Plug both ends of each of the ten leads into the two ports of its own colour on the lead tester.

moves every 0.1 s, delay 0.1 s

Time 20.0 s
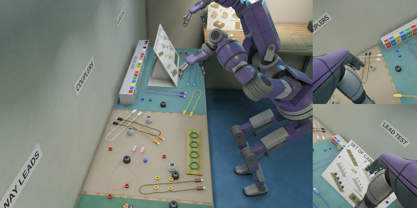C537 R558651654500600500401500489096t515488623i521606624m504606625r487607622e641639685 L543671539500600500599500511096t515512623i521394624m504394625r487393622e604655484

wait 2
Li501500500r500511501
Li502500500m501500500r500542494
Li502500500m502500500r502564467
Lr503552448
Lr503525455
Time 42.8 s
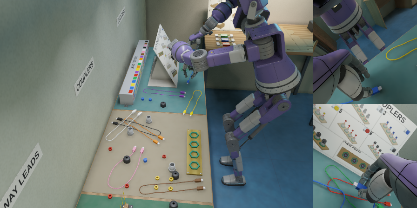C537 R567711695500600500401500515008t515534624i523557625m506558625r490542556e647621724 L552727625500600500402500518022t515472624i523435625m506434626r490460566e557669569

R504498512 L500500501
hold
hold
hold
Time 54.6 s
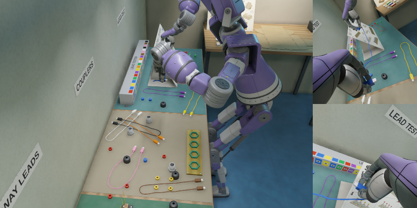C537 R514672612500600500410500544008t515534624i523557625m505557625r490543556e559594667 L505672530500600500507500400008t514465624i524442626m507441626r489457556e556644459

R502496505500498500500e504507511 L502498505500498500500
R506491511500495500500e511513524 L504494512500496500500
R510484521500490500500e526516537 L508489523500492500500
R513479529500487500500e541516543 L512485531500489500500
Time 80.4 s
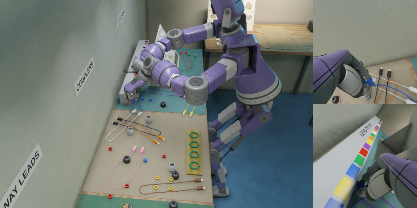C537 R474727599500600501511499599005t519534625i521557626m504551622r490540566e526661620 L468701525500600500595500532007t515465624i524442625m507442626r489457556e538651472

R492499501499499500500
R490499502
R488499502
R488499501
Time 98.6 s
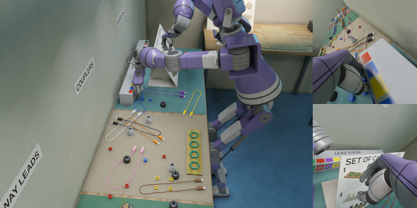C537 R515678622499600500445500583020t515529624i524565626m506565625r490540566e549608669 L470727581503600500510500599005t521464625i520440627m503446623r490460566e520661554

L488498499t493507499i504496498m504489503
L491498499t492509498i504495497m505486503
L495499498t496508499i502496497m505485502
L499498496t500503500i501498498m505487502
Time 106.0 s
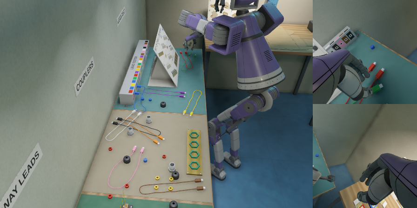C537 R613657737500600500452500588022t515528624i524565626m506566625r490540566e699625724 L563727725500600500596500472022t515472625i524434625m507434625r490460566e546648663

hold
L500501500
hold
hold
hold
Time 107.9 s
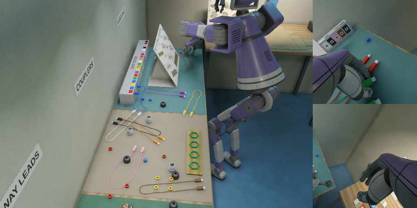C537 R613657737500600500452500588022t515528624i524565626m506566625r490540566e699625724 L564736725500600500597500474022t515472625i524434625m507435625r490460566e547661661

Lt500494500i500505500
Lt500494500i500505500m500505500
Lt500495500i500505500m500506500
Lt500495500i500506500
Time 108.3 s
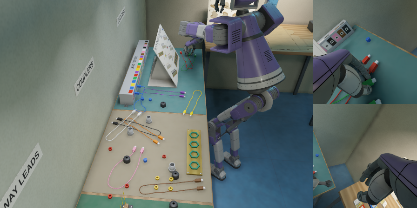C537 R613657737500600500452500588022t515528624i524565626m506566625r490540566e699625724 L563736725500600500597500474011t515465625i524440626m507438626r490460566e547661661

L501501500500500500500t500500499i500501499m499504499
Lt501491498i499505499m499505498
Lt502485495i498508497m499508496r500500497
Lt502481494i498510497m499510496
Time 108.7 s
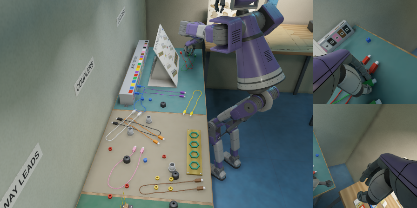C537 R613657737500600500452500588022t515528624i524565626m506566625r490540566e699625724 L563736725500600500597500474009t515465625i524441626m506439626r490460566e547661661

Lr500500497
L500497499r500500497
L499493499500499500500
L494484498500495500500r500500497
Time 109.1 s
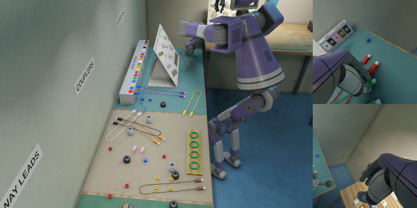C537 R613657737500600500452500588022t515528624i524565626m506566625r490540566e699625724 L564735725500600500597500474008t514464625i524442626m506441626r490460561e546660661

L488480497500489500500
L479488495500481500500r500499497
L475503494500477500500
L481513495500482500500
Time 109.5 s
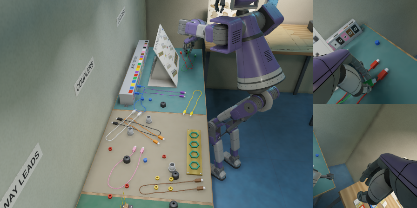C537 R613657737500600500452500588022t515528624i524565626m506566625r490540566e699625724 L558730723500600500600500493008t514464625i524442626m506441626r490459558e545660660

L490515497500490500500r500499498
L496512499500496500500
L499508499
L500503500
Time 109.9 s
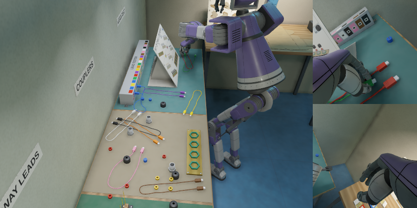C537 R613657737500600500452500588022t515528624i524565626m506566625r490540566e699625724 L553735722500600500600500507008t514464625i524442626m506441626r490458556e546663660

hold
hold
hold
Lt501491497i499505498m500504498
Lt501500500i500501500m500501500
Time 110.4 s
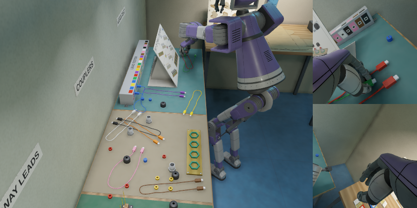C537 R613657737500600500452500588022t515528624i524565626m506566625r490540566e699625724 L554736722500600500600500506008t514465625i524442626m506441626r490458556e546663660

Lt500501500i500499500m500499500
Lt500501500i500498500m500498500
Lt500501500i500497500m500497500
Lt500502500i500497500m500497500
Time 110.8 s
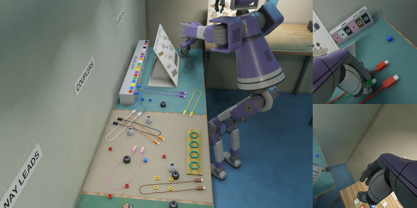C537 R613657737500600500452500588022t515528624i524565626m506566625r490540566e699625724 L554736722500600500600500506012t514467625i524440626m506438626r490458556e546663660

Lt500507500i500493500m500493500r500501504
Lt500506499i499495499m500496499r500501505
Lt500504499r500500506
Lr500501506
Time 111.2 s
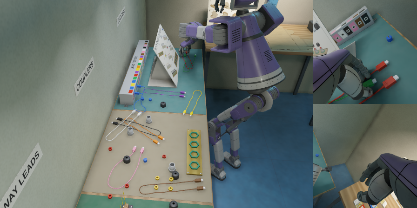C537 R613657737500600500452500588022t515528624i524565626m506566625r490540566e699625724 L554736722500600500600500506024t514473625i524434625m506433625r490459561e546663660

Lt501500500m500501500r500501505
hold
L500498500e500495501
L500495500
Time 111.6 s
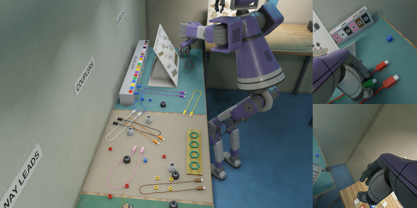C537 R613657737500600500452500588022t515528624i524565626m506566625r490540566e699625724 L554736722500600500600500506023t515473625i523434625m506434625r490460566e546663660

L500488500
L500481500
L502475507500499500500
L506473518500498500500
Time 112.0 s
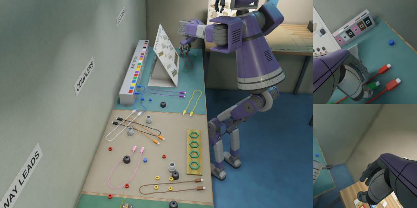C537 R613657737500600500452500588022t515528624i524565626m506566625r490540566e699625724 L554729723500600501600500507023t515473625i523434625m506434625r490460566e545659661

L509480527500497500500e526502515
L510495531500496500500e537513517
L508508523e535515514
L504511512
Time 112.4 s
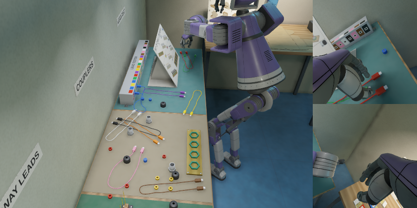C537 R613657738500600500452500588022t515528624i524565626m506566625r490540566e699625724 L557725734501600500599499511023t515473625i523434625m506434625r490460566e558661667

R499499500 L501508503
L500506500
L500502500
L500500500500499500500
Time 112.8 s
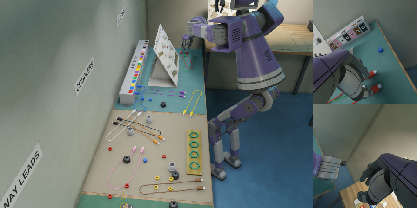C537 R613657738500600500452500588022t515528624i524565626m506566625r490540566e699624724 L558727735500600500599500511023t515473625i523434625m506434625r490460566e560663667

hold
L500500500
hold
L500502500
L501505500
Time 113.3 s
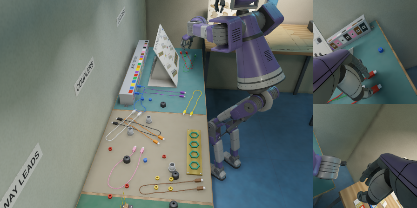C537 R613657738500600500452500588022t515528624i524565626m506566625r490540566e699624724 L558727735500600500599500512023t515473625i523434625m506434625r490460566e560663667

L501510499500499500500
L502515499
L502517499500499500500
L501515499e507513500
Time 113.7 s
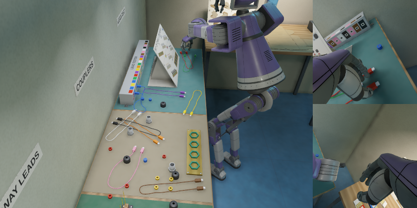C537 R613657738500600500452500588022t515528624i524565626m506566625r490540566e699624724 L558733734500600500599500513023t515473625i523434625m506434625r490460566e563666667

L500511499
L500508500
L500505501
hold
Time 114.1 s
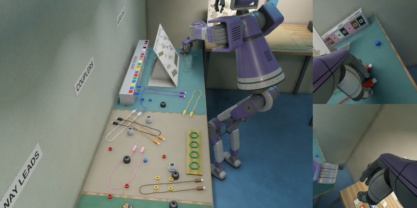C537 R613657738500600500452500588022t515528624i524565626m506566625r490540566e699625724 L558736734500600500599500514023t515473625i523434625m506434625r490460566e564669667

hold
hold
Lt500494500i500504500m501505500
hold
Lm500505500
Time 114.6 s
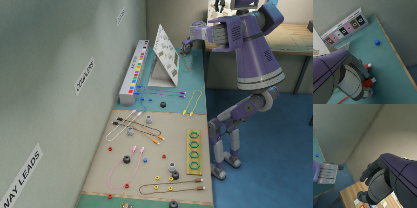C537 R613657738500600500452500588022t515528624i524565626m506566625r490540566e699625724 L558737734500600500599500513016t515469625i523437625m507438625r490460566e565669667

Lt500495500i500504500m500505500
Lt500495500i500504500m500505500
Lt500495500i500504500m500505500
Lt500500499m500500499
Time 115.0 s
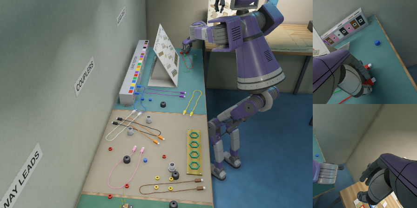C537 R613657738500600500452500588022t515528624i524565626m506566625r490540566e699625724 L558736734500600500599500513010t515466625i524440625m507441626r490460566e564669667

Lt500493497m499503498
Lt501487496i499504499m499506497r500500497
Lt501483495i499505498m499508497
R498500502500501500500 L500498500i499506498r500500497
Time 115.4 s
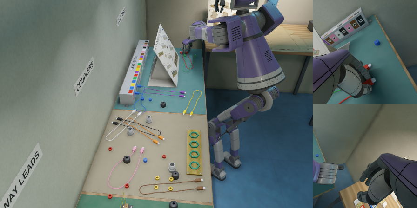C537 R613657738500600500452500588022t515528624i524565626m506566625r490540566e699625724 L558736734500600500599500513008t515464624i523440626m506441626r490460563e564669667

R494500507500503500500 L500494499r500500497
R488500515500506500500 L500488500t501486495i499507497m500508496
R480500524500510500500 L501481500r500500497
R479501526500511500500 L508477498500501500500
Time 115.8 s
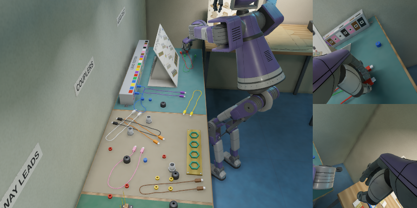C537 R608657743500600500459500591022t515528624i524565626m506566625r490540566e693623726 L559732734500600500599500513008t515464624i524441625m506442625r490460560e562667667

R483501520500509500500 L521477495500504500500i499506498r500499497
R491500512501505500500 L534482492499508500500
L542486491499510500500
R500500501500501500500 L541495492500512500500r500499498
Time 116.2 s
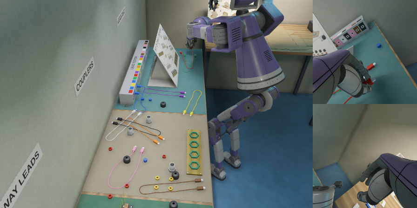C537 R603657749500600500467500595022t515528624i524565626m506566625r490540566e686621728 L570724731500600500600500504008t516464624i524441625m506442625r490459557e560665667

L536509495500514500500e506504502
Re501497499 L526519498500513500500e507506501
L515522500500509500500e508511499
L506519501e506514497
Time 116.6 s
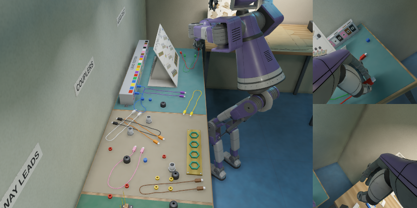C537 R603657749500600500468500595022t515528624i524565626m506566625r490540566e686620728 L582729730500600501599500487008t516464624i524441625m506442625r490458556e563667667

L502517500e505515496
R500500500 L501513500500501499500e504512497
L500509500e502507498
L499506500500500500500
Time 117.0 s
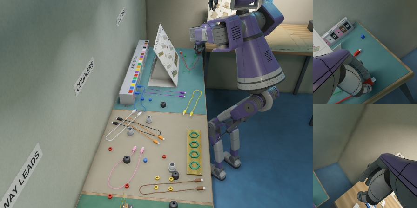C537 R603657749500600500468500595022t515528624i524565626m506566625r490540566e686620728 L582735730500600500599500485008t516464624i524441625m506442625r490458556e565672666

hold
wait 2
Lt500493498i499503499m500504499
Lt501500500i500501500m500501500
Lt500501500i500499500m500499500
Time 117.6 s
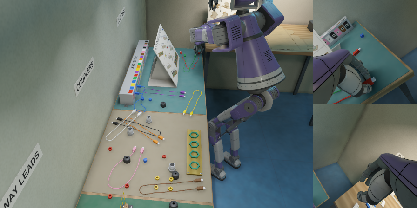C537 R603657749500600500468500595022t515528624i524565626m506566625r490540566e686620728 L582736730500600500599500486009t515465624i523440625m507441626r490458556e565673666

Lt500501500i500498500m500498500
Lt500501500i500497500m500497500
Lt500502500i500497500m500497500
Lt500506499i500495500m500495499r500501504
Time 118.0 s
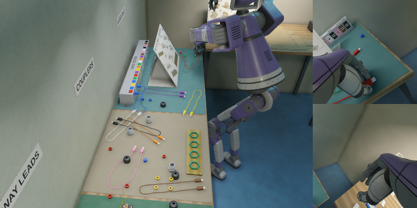C537 R603657749500600500468500595022t515528624i524565626m506566625r490540566e686620728 L582736730500600500599500486013t516467625i523438625m507439626r490458556e565673666

Li500497500r500501505
Lt499504500r500500507
Lr500501506
L500497500r500501505
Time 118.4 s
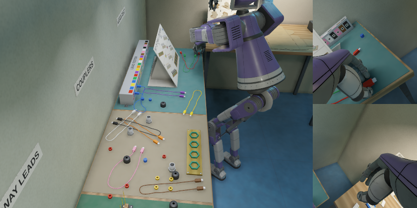C537 R603657749500600500468500595022t515528624i524565626m506566625r490540566e686620728 L582736730500600500599500486023t515472624i523434625m507434625r490459562e565673666

L500492500
L499484500
L496475500500499500500
L484472502500496500500
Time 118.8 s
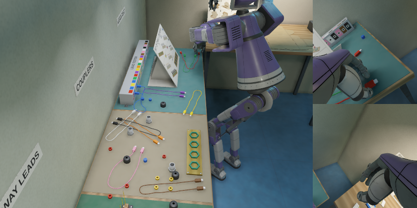C537 R603657749500600500468500595022t515528624i524565626m506566625r490540566e686620728 L582731730500600500599500486023t515473625i523434625m507434625r490460566e563670666

L465478504500492500500
L449485506500489500500
L440491507500487500500e482488496
L442497507500487500500e488490498
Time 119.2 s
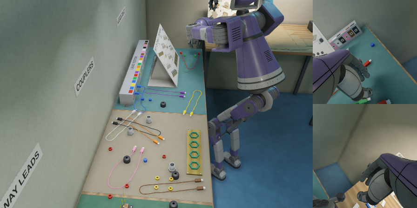C537 R603657749500600500468500595022t515528624i524565626m506566625r490540566e686620728 L567723732500600501600500498023t515473625i523434625m507434625r490460566e556665665

L447504506500488500500e495495499
L461510504500491500500e501501500
L480513502e504504501
L495511501500499501500e504505501
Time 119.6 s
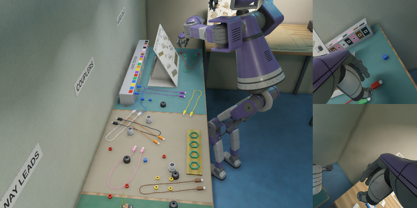C537 R603657749500600500468500595022t515528624i524565626m506566625r490540566e686620728 L548725734501600500599499513023t515473625i523434625m507434625r490460566e556665665

L500506500
hold
hold
hold
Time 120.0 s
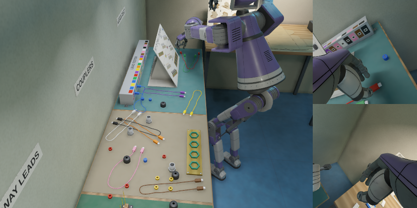C537 R603657749500600500468500595022t515528624i524565626m506566625r490540566e686621728 L547727734500600500599500513023t515473625i523434625m507434625r490460566e556666665

L500503500
L500507500
L500513500
L500517500500499500500
